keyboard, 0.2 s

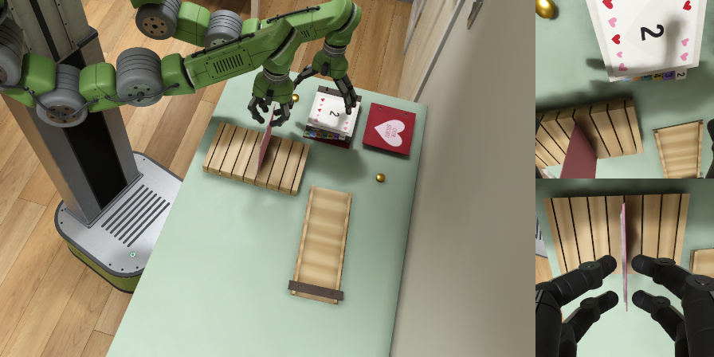R 60 1003 793, -4 100 2, 96 4 -27, 12, tips 19 -14 147, 18 14 147, -18 14 146, -18 -14 146. L 214 1086 930, -6 98 -19, 88 -4 -48, 126, tips 19 86 139, 18 -86 139, -18 -86 139, -18 86 139. Base. Camera 1219, 5 85 52, 100 -6 0

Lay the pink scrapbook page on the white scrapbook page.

R> a2 f19 x1
